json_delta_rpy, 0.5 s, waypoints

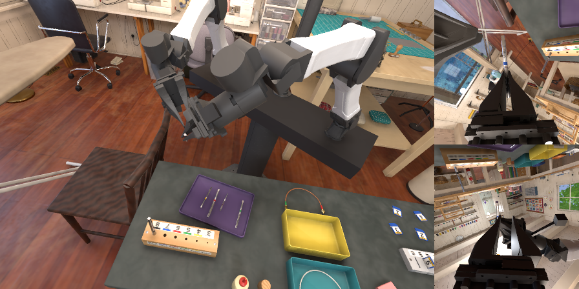R 553 9 198, 34 92 -20, -87 39 31, 21. L 606 69 222, 63 -47 -62, 9 84 -54, 6. Camera 821 329 547, -55 -43 -72, -69 72 9

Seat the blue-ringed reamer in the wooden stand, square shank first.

{"right": {"position": {"x": -3.7, "y": -13.5, "z": 11.2}, "rotation": {"roll": 0.3, "pitch": -1.1, "yaw": -0.2}, "grip": 0.27}, "left": {"position": {"x": 65.6, "y": 39.5, "z": -34.4}, "rotation": {"roll": 14.2, "pitch": -14.2, "yaw": -0.2}, "grip": 0.00}}
